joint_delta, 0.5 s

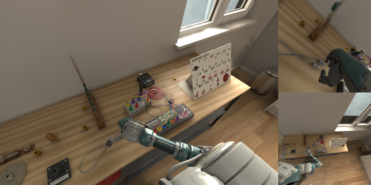R joints -3 30 -31 118 -1 -73 42, 417 -127 54, -2 -3 -100, 100 -3 -2, 15, tips 17 26 106, 17 68 108, 6 43 74, -10 40 66, -22 39 60. Torso joints 782. Base. Camera 119 -43 741, 57 -33 -76, -51 -86 0

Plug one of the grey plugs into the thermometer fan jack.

R463483509481475543542499t500499500i500500500m500500500r500500500l500500500 B500500500
